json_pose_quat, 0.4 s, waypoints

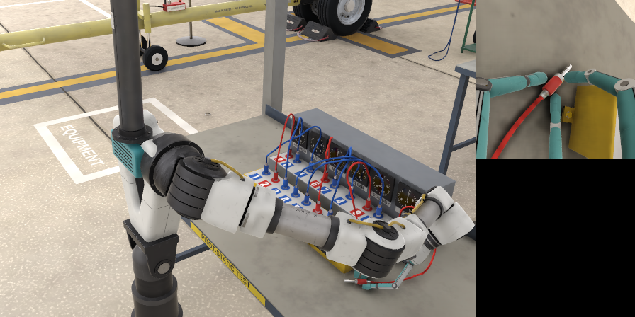R 504 -280 18, -54 44 -72, 27 90 35, 27, tips 0 -20 199, 18 10 200, -17 10 199. Base. Camera -402 -994 1020, 49 72 -49, 83 -56 1
{"arm": {"position": [0.504, -0.280, 0.018], "rotation": [0.311, -0.072, -0.923, -0.213], "gripper": 0.027, "thumb": [0.000, -0.020, 0.199], "index": [0.018, 0.010, 0.200], "middle": [-0.017, 0.010, 0.199]}, "base": [0.000, 0.000, 0.000]}

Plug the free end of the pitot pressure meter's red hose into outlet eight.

{"arm": {"position": [0.503, -0.280, 0.013], "rotation": [0.310, -0.072, -0.924, -0.212], "gripper": 0.022, "thumb": [0.000, -0.015, 0.200], "index": [0.013, 0.007, 0.200], "middle": [-0.014, 0.008, 0.199]}}
